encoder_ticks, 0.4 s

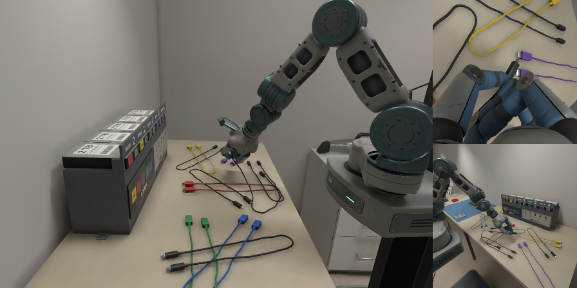R joints -65 108 31 120 14 -9 109, 436 -248 71, 28 -59 -75, -91 -42 0, 0, tips 0 -6 154, -23 0 96, 0 9 154, 16 0 126. Torso joints 580. Base. Camera 574 665 434, -9 -94 -33, -100 8 3
1313,3275,2397,3413,2210,1941,3290,0,0,-6,154,-23,0,96,0,9,154,16,0,126,580,0,0,2048

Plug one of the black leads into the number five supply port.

1374,3362,2437,3303,1968,1978,2987,0,0,8,145,-24,0,99,0,-9,143,20,0,121,580,0,0,2048
